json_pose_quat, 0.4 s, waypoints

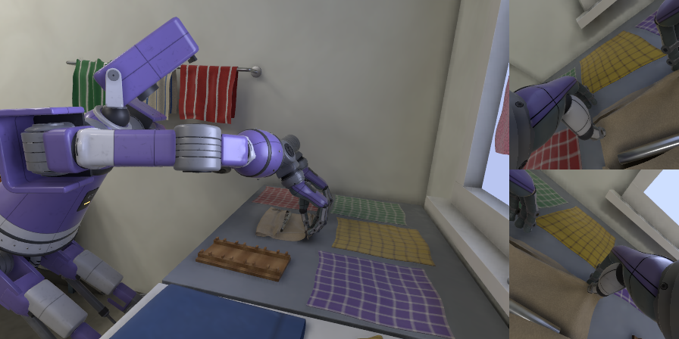R 665 57 814, -1 0 -100, 99 -10 -1, 0, tips 14 39 125, 21 50 126, 5 51 125, -13 47 121. L 680 233 814, -1 0 -100, -100 5 1, 51, tips 15 -14 124, 21 -80 126, 4 -79 126, -13 -80 122. Base. Camera 593 -818 1157, -11 97 -21, 99 12 6
{"right": {"position": [0.665, 0.057, 0.814], "rotation": [0.002, -0.742, -0.671, 0.003], "gripper": 0.000, "thumb": [0.014, 0.039, 0.125], "index": [0.021, 0.050, 0.126], "middle": [0.005, 0.051, 0.125], "ring": [-0.013, 0.047, 0.121]}, "left": {"position": [0.680, 0.233, 0.814], "rotation": [0.001, 0.689, -0.725, -0.003], "gripper": 0.051, "thumb": [0.015, -0.014, 0.124], "index": [0.021, -0.080, 0.126], "middle": [0.004, -0.079, 0.126], "ring": [-0.013, -0.080, 0.122]}, "base": [0.000, 0.000, 0.000]}

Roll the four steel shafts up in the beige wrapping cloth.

{"right": {"thumb": [0.018, 0.071, 0.110], "index": [0.019, 0.033, 0.117], "middle": [0.005, 0.043, 0.121]}, "left": {"position": [0.678, 0.232, 0.814], "rotation": [0.001, 0.686, -0.728, -0.003], "middle": [0.004, -0.080, 0.126], "ring": [-0.013, -0.081, 0.122]}}
